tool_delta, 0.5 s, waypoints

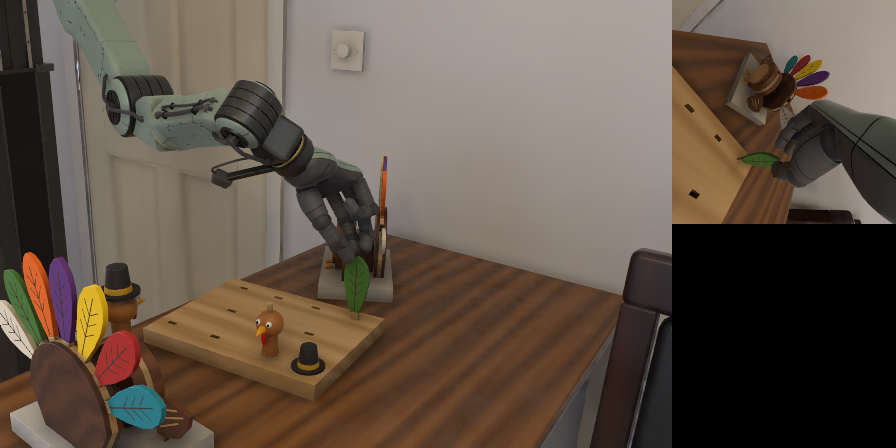R 38 336 908, 46 87 -19, 45 -4 89, 22, tips 19 36 149, 30 76 150, 8 77 150, -14 48 80. Camera 477, 1 32 95, 100 -4 0

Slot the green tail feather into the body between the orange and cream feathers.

R512499535500500500483t500508500i500488500m500490500r500500500
